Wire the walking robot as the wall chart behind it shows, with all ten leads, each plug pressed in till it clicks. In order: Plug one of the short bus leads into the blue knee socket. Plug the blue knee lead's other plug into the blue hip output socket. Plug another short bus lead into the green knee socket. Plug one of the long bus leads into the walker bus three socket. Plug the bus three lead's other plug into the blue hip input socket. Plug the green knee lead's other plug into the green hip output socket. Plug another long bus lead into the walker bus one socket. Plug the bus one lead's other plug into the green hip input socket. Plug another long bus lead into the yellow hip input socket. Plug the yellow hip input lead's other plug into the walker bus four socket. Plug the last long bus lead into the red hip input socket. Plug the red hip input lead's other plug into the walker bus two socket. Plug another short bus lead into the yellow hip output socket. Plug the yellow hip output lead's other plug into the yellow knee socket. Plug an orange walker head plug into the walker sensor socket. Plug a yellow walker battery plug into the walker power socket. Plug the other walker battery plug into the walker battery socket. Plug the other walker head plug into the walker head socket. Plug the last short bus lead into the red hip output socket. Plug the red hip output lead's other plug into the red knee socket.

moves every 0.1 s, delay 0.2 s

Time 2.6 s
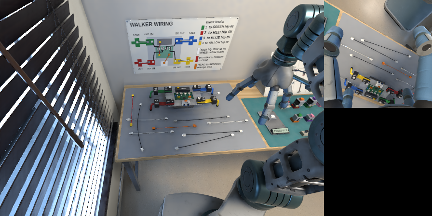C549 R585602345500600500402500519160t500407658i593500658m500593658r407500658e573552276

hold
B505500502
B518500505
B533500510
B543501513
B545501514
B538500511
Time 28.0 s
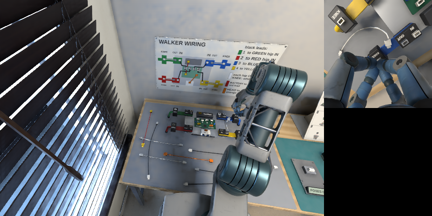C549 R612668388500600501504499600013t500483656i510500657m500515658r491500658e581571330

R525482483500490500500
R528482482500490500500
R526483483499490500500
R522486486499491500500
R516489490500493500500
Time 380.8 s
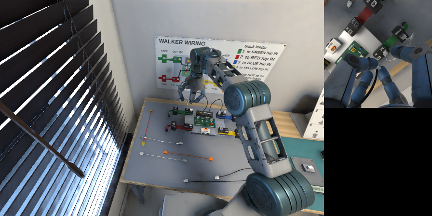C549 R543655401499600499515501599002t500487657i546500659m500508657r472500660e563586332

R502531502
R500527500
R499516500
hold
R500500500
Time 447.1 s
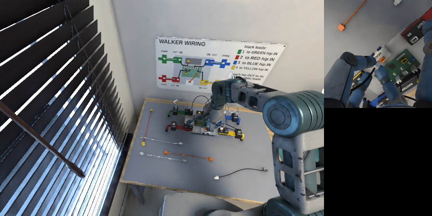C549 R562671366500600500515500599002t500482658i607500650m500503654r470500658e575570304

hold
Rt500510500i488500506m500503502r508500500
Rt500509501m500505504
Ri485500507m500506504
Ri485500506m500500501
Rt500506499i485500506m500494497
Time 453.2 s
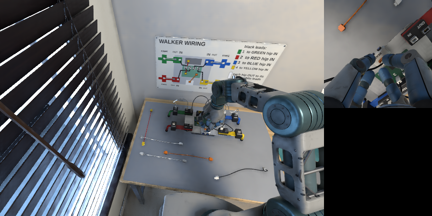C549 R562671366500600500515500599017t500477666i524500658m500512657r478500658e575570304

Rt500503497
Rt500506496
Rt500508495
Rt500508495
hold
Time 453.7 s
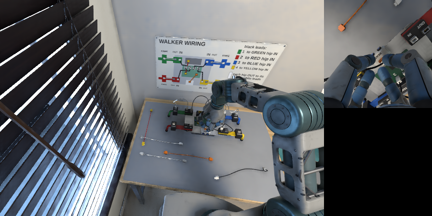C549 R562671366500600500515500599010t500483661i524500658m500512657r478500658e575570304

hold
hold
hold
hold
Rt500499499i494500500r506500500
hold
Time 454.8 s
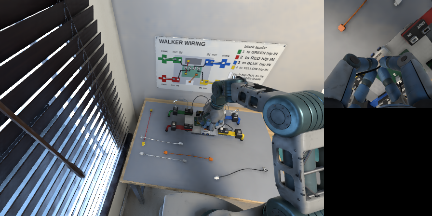C549 R562671366500600500515500599006t500486657i516500658m500512657r485500658e575570304

hold
hold
R500492498500498500500
R499484496500496500500
R499481494500493500500
R499484492500490500500
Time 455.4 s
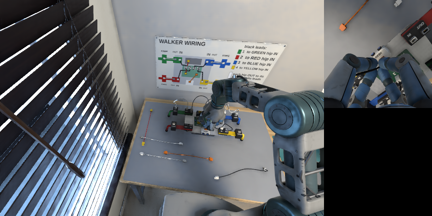C549 R561668365500600500512500599007t500486657i514500658m500512657r486500658e575569302

R499491488499485500500
R498496484499480500500
R497500483500477500500
R498502482500476500500
R498503481500476500500
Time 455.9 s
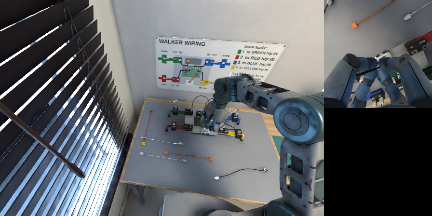C549 R560663358500600500482500598007t500486657i514500658m500512657r486500658e576565296

R497503481499476500500
R497502481499476500500e500499486
R497503481500476500500
R498503481500476500500
R498504482500476500500
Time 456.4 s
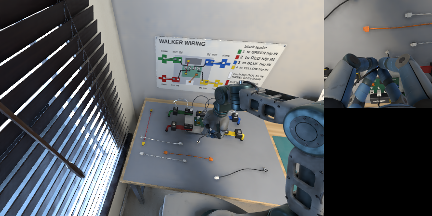C549 R559665347500600500437500578007t500486657i514500658m500512657r486500658e576563288

R499504489500485500500
R500501496500495500500
hold
hold
hold
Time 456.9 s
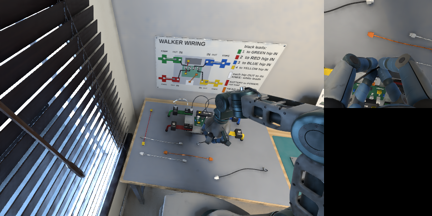C549 R558666343500600500424500565007t500486657i514500658m500512657r486500658e576561285

R500500500500500500500
hold
hold
hold
hold
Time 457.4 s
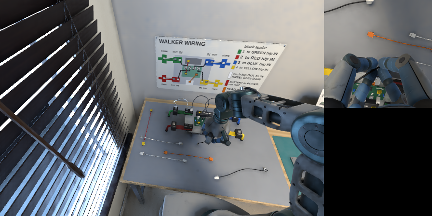C549 R558666343500600500424500565007t500486657i514500658m500512657r486500658e576561285

hold
hold
hold
R500492498500497500500
R499483496500493500500
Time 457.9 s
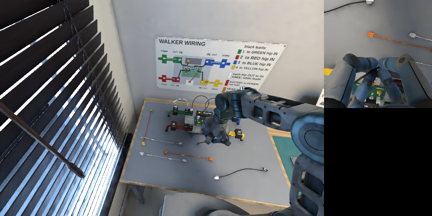C549 R558666343500600500424500565007t500486657i514500658m500512657r486500658e576561285

R499478495500492500500
R499479495499491500500
R499481494499490500500
R499484492500488500500
R499490489500486500500
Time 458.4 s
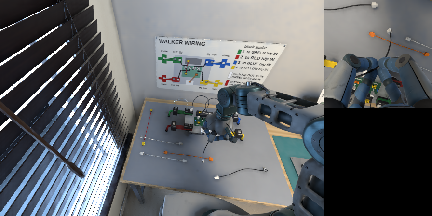C549 R558655340500600500414500551007t500486657i514500658m500512657r485500658e578558279

R500497487500485500500
R499502487500486500500
R499505486500486499500
R499505486499485499500
R499506487499485500500
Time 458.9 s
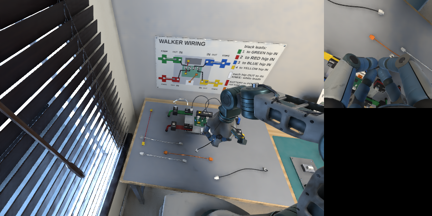C549 R558654334500600501404500528007t500486657i514500658m500512657r484500659e579556273

R500506487500486500500r501500499
R500506487500486500500
R500506487500485500500
R500507487500485500500
R500510488500486500500
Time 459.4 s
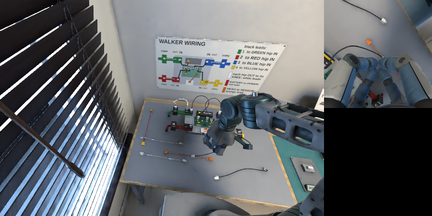C549 R557658326500600500400500498007t500486657i514500658m500512657r486500658e579555269

R500513490500487500500
R500515493500490500500
R500517495500492500500
R500519498500494500500
R501520500500495500500e494507511
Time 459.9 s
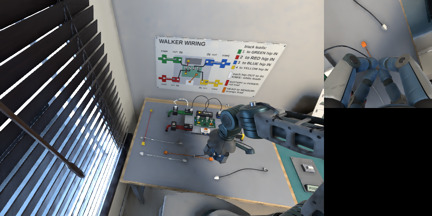C549 R557665322500600500402500479007t500486657i514500658m500512657r486500658e579555270

R501521501500496500500e494507511
R501520501500496500500e494507513
R501520501500496500500
R501519501500497500500
R500512500500498500500
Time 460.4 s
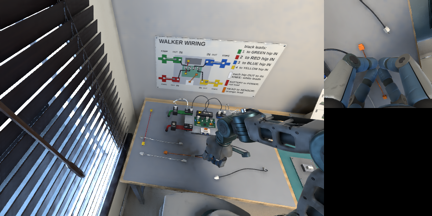C549 R558677323500600500404500471007t500486657i514500658m500512657r486500658e576559276

hold
hold
hold
Rt500489500i506500500m500506500r494500500
Rt500492498
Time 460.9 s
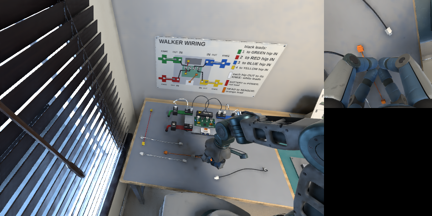C549 R558679323500600500405500469007t500486657i514500658m500512657r486500658e575560279

Rt500485502i506500500m500506500r494500500
Rt500481504i506500500m500506500r493500500
Rt500480504i505500500m500507500r495500500
Rt500482502
Rt500483500
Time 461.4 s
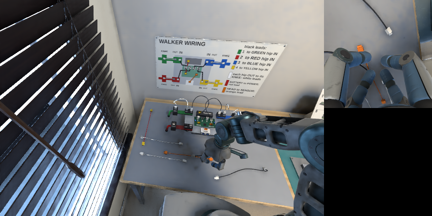C549 R558679323500600500405500469039t500462660i523500658m500521657r477500657e575560279

Rt500483499
Rt500484498
Rt500484497
hold
hold
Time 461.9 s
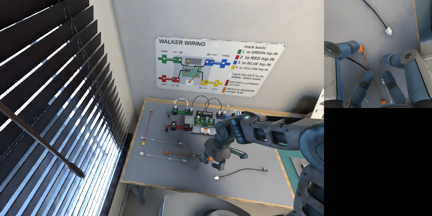C549 R558679323500600500405500469069t500436659i524500658m500524657r476500658e575560279

R500492500500504500500
R500484501501507501500t500499500
R496482504501509501500
R492485508500511500500
R486491514499512500500
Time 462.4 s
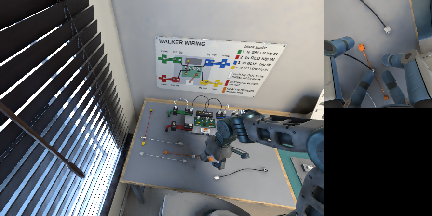C549 R556673324499600501402500480075t500430658i524500658m500524657r476500658e576558275

R482496518500512500500
R480499519500511500500
R480500519500511500500
R482500518500510500500
R485500515500509500500
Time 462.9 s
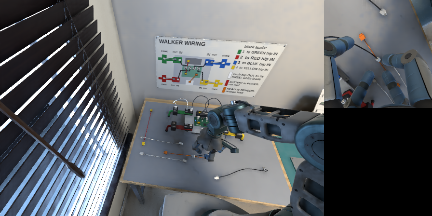C549 R548671332500600500400500499075t500430658i524500658m500524657r476500658e572560282

R491500509
R496500504
hold
hold
Ri496500500m500494501r504500500
hold
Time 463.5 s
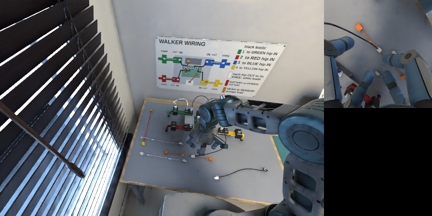C549 R544671337500600500400500507075t500430658i524500658m500524657r476500658e570561286

Rm500494500
Rm500495500
R500500500500501500500
Rm500498500
hold
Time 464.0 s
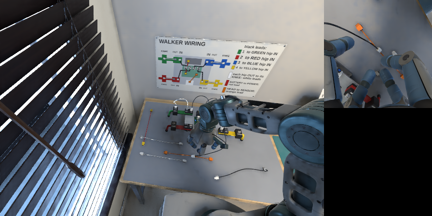C549 R544671337500600500400500508068t500430658i520500658m500516658r480500657e570561286

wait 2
R495505500500501500500
R490512501500502500500
R491523501
R496531500e490514513
R500535500e491517513
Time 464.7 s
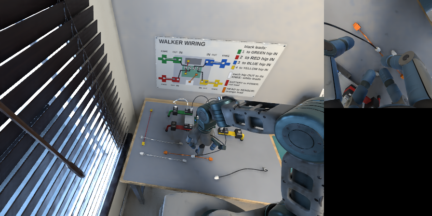C549 R541675337500600500400500510067t500430658i520500658m500516658r480500657e567563290

R500535500
R500533500
R500528500
R501516499
R500505500
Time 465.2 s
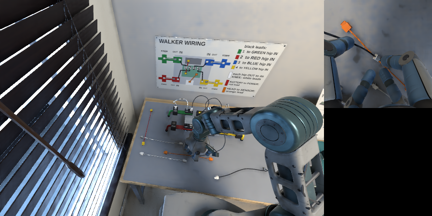C549 R541693337500600500400500510067t500430658i520500658m500516658r480500657e562572298

hold
hold
hold
hold
hold
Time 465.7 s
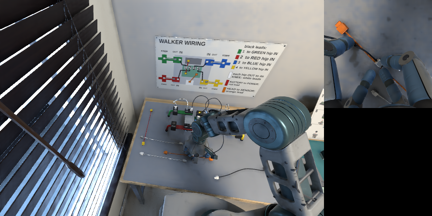C549 R541696337500600500400500510067t500430658i520500658m500516658r480500657e562573299

hold
hold
hold
hold
hold
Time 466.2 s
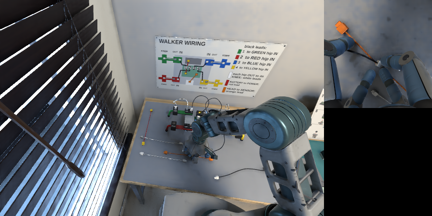C549 R541696337500600500401500510067t500430658i520500658m500516658r480500657e562572299

hold
hold
hold
hold
hold
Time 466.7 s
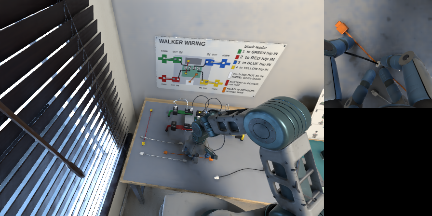C549 R541696337500600500401500510067t500430658i520500658m500516658r480500657e562572299

hold
hold
R500502500500504500500
R500504500500508500500
R499505501500510500500
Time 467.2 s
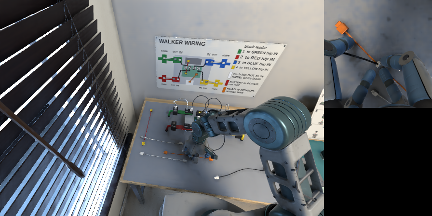C549 R541696337500600500401500511067t500430658i520500658m500516658r480500657e562573299

R499505501500509500500
R500506501500506500500
R500507500
R499506500m500500499
R499505500
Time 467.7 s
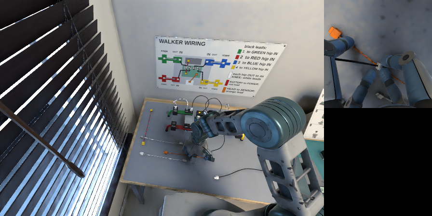C549 R541699337500600500403500525067t500430658i520500658m500516658r480500657e561575301

R499505500
R499505500m500503501
R500506500m500505503
R501506500m500506504
Rm500507504
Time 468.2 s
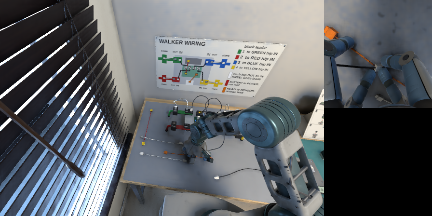C549 R539700338500600500403499525064t500430658i520500658m500513655r480500657e560576302

hold
Rm500508505
Rm500509505
Rm500510505
R502503500499498499500m500511505
R502501500499496499500m500512505
R501501500500492500500
R500501501500488500500
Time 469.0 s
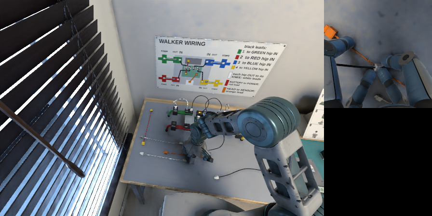C549 R540700338500600500402500522065t500430658i520500658m500514656r480500657e560575302

R501501502500486499500m500504503
R500502501500486499500m500499502
R500504500500491500500m500496501
R500505499499495500500m500494499
R502505499m500494498
